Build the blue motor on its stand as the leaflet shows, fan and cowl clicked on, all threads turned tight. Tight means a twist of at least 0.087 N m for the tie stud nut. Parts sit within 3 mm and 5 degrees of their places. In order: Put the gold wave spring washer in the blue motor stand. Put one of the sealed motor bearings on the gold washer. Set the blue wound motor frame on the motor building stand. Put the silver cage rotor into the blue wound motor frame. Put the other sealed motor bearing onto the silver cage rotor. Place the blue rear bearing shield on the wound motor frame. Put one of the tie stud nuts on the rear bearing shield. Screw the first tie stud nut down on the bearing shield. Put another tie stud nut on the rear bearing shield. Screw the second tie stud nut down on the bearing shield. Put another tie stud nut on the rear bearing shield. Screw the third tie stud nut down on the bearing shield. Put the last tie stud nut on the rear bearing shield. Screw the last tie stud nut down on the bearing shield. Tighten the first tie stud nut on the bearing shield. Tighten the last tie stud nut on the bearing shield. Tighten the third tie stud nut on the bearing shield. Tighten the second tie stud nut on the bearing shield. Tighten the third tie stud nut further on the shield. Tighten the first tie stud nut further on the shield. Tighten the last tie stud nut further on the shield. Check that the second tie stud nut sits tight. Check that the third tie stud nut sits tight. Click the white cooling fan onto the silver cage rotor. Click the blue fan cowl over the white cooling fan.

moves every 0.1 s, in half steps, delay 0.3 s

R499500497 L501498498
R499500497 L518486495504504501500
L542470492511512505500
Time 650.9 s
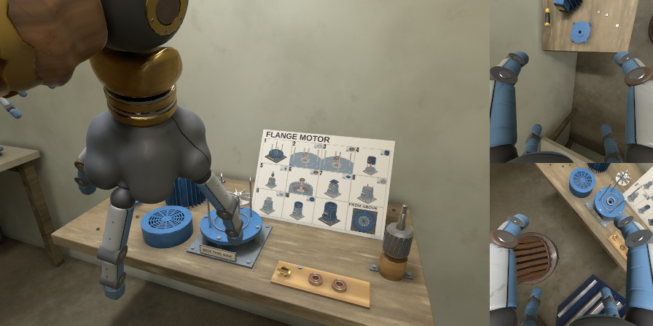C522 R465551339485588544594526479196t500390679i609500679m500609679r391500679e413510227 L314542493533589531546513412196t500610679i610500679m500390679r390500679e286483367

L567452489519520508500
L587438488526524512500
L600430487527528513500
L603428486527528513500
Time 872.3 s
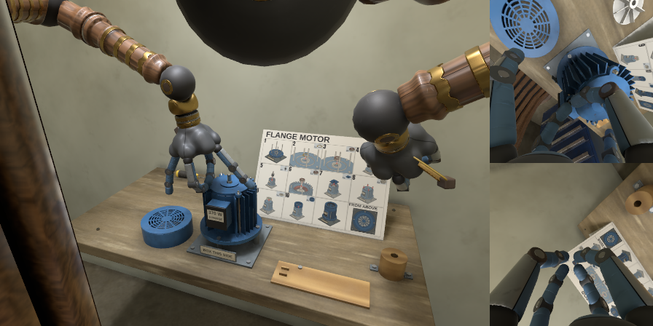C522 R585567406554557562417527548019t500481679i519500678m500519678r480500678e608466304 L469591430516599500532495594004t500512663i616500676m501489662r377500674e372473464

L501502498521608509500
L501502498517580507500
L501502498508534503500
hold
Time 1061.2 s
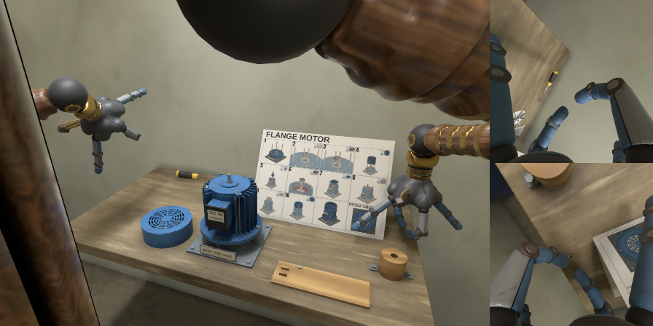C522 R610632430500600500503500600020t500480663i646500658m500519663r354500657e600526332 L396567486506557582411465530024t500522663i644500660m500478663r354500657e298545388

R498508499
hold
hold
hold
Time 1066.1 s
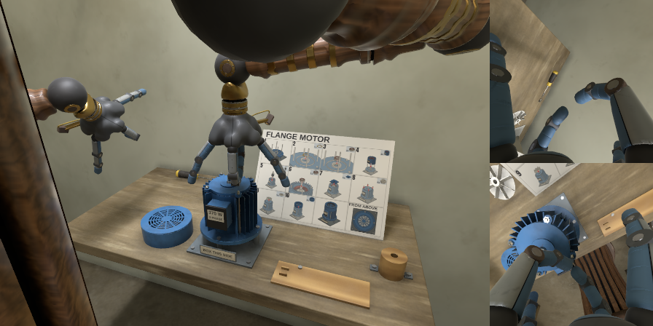C522 R489584422500600500488500401004t500489662i621500675m500512662r379500674e583493380 L396567486506557582411466530024t500522663i644500660m500478663r354500657e298545388

hold
hold
hold
R504500498
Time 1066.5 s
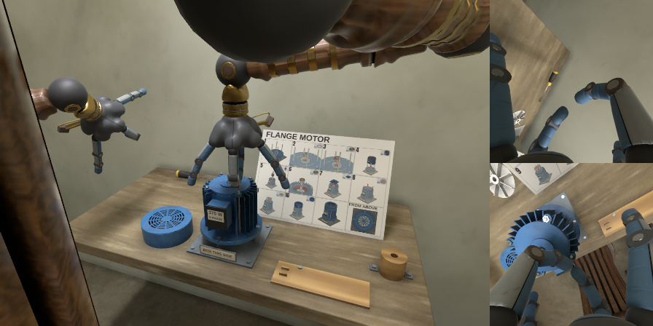C522 R490584422500600500488500401004t500489662i621500675m500512662r379500674e583494380 L396567486506557582411466530024t500522663i644500660m500478663r354500657e298545388

hold
hold
hold
R501508498
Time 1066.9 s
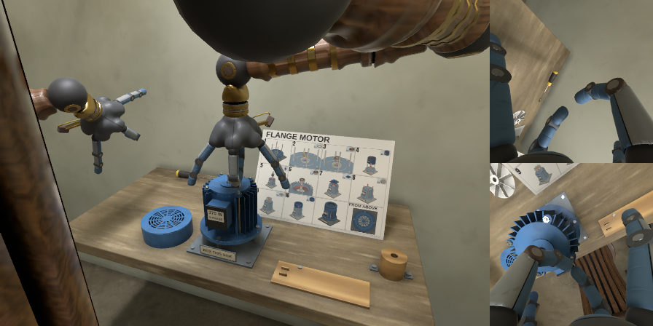C522 R490584422500600500488500401004t500489662i621500675m500512662r379500674e583494380 L396567486506557582411466530024t500522663i644500660m500478663r354500657e298545388

R501518496
R501520496
R502520497501500498500
R502518497
R499514497
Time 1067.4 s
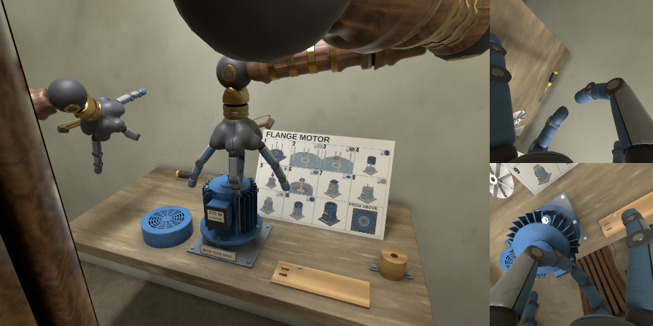C522 R490586422500600500488500401004t500489662i621500675m500512662r379500674e583495380 L396567486506557582411466530024t500522663i644500660m500478663r354500657e298545388

hold
hold
hold
R502500497504540508500t500505497m498493495r501500500
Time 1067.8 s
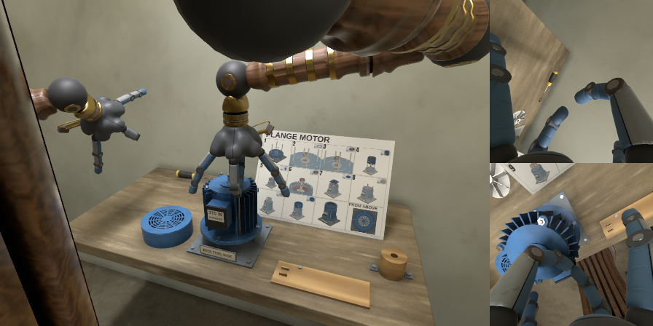C522 R490590422500600500488500401004t500489662i621500675m501512662r379500674e583497380 L396567486506557582411466530024t500522663i644500660m500478663r354500657e298545388

R503502495509582516500t500505496i498500500m498492494r503500501e532544452
R504502493513594520500i498500501m498491494r504500502
R503502492517594521500i497500501
R502502494515594517500i497500502r503500502
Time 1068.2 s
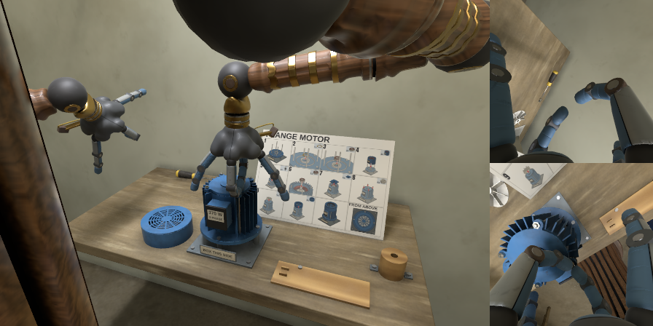C522 R490590422497600503468502405004t500489662i621500675m501512662r380500675e584499378 L396567486506557582411466530024t500522663i644500660m500478663r354500657e298545388

R499500497507592512500i497500501
R498500499500592507500
R498500499496594507500
R498500499493596507500
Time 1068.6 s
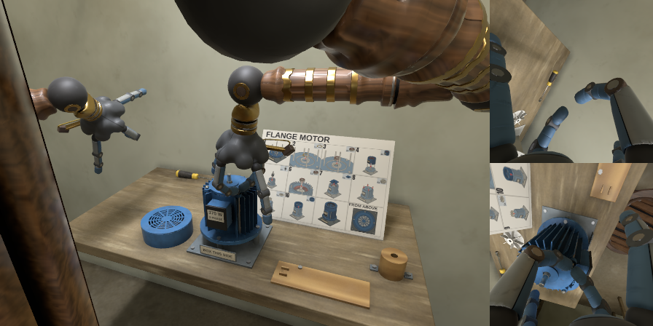C522 R490590422491598518414501449004t500489662i618500676m500512662r383500677e590513365 L396567485506557582411466530024t500522663i644500660m500478663r354500657e298545388

R500500500490600508500e463562509
R500500500489604509500
R502500501488606511500
R502500501487606516500e464572486
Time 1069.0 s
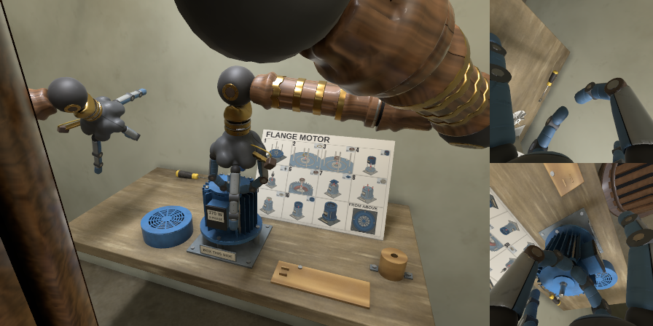C522 R490590422499598518402496518004t500489662i616500677m500512663r384500677e585527364 L396567486506557582411466530024t500522663i644500660m500478663r354500657e298545388

R503500499488606518500
R503500499491606521500
R503502499494606520500e464576452
R504502498497606519500
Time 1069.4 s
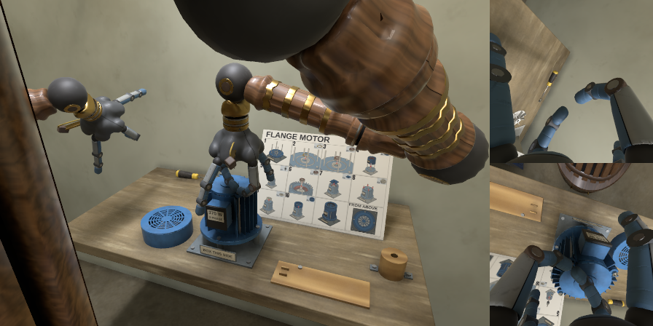C522 R490590422499600508445493583004t500489662i616500677m500512663r384500677e577542363 L396567486506557582411466530024t500522663i644500660m500478663r354500657e298545388

R504502498500606519500
R502500497502606516500e449574447
R502500497503606514500
R502502497502604511500e435564464
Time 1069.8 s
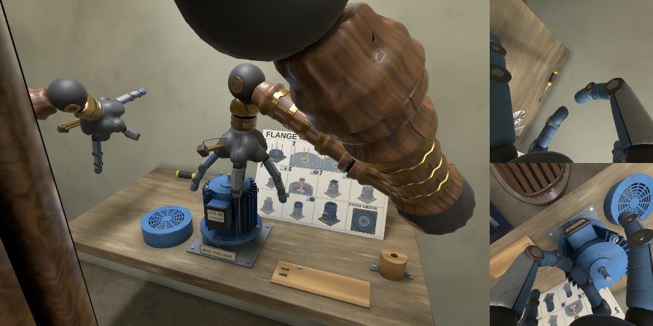C522 R490590422489599508523494597004t500489662i616500677m500512662r384500677e569559353 L396567486506557582411466530024t500522663i644500660m500478663r354500657e298545388

R501500496500594507500e451540484
R499500497499584504500e485508504
R501500498498566503500e509488516
R501500498499534502500
